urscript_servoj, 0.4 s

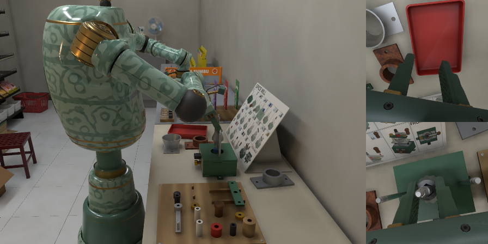R joints 61 15 -87 106 66 -113 -55, 430 -4 991, 49 1 -87, 0 -100 -1, 23. L joints 35 75 -53 130 97 -100 53, 307 330 999, 1 0 -100, 49 87 0, 36. Torso joints 453. Base. Camera 242 -1132 1431, 4 94 -34, 100 -4 0
servoj([1.0631, 0.2589, -1.5215, 1.8556, 1.1552, -1.9681, -0.9541]) # right
rq_move(201) # right
servoj([0.6054, 1.3057, -0.9307, 2.2622, 1.6985, -1.7374, 0.9171]) # left
rq_move(173) # left
set_torso([0.453])
set_base([0.000, 0.000, 0.0000])

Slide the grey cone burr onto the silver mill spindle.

servoj([1.0239, 0.2582, -1.5548, 1.8081, 1.0651, -1.8859, -0.9897]) # right
rq_move(255) # right
